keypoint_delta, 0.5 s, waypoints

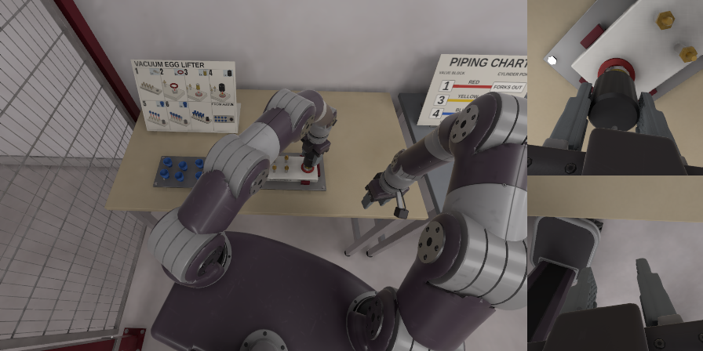R 347 720 311, 0 100 0, 98 0 19, 44. L 177 779 521, -1 100 -1, -58 0 81, 48. Base. Camera 893, 0 87 49, 100 0 0

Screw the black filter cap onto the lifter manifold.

R500500500500500500500500500 L499532502504499497498499505 B500500500
